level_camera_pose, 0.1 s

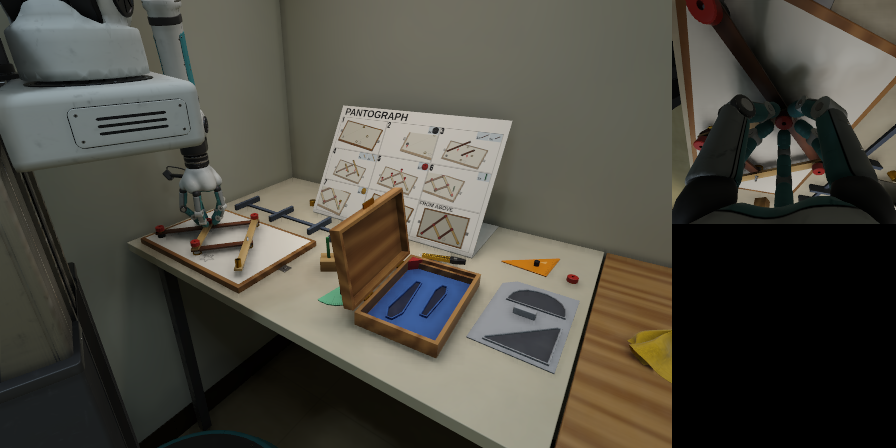R -360 433 962, 1 100 0, 94 0 33, 27, tips 0 -21 146, 20 -7 146, 13 18 147, -13 18 146, -20 -7 147. Base. Camera 1266, -1 43 90, 100 2 0
R410608491501600500594500533027t500500500i500500500m500500500r500500500l500500500 B500500500

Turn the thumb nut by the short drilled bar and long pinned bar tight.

R410608491500600500572500570027i501500501r500499500
